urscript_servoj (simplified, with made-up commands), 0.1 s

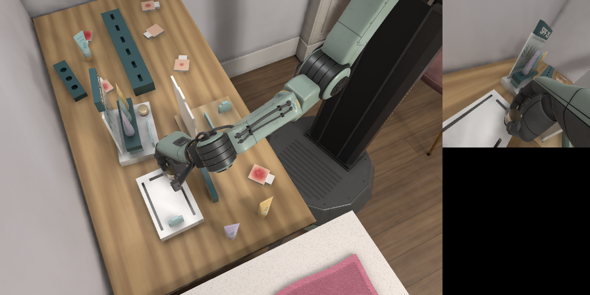R joints 2 24 74 -38 -89 89, 671 -153 63, 14 -3 -99, -2 -100 3, 25, tips 19 33 149, 31 77 150, 8 77 150, -13 51 67. Torso joints 717. Base. Camera 852 240 934, -33 -35 -88, -74 68 0
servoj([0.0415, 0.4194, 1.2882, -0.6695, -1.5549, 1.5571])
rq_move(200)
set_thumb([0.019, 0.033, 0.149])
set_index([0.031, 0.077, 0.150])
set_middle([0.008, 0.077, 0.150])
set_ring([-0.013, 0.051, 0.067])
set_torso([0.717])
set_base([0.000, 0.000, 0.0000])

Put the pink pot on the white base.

servoj([0.0415, 0.4198, 1.2837, -0.6694, -1.5514, 1.5599])
rq_move(233)
set_thumb([0.021, 0.045, 0.146])
set_index([0.030, 0.072, 0.149])
set_middle([0.008, 0.070, 0.148])
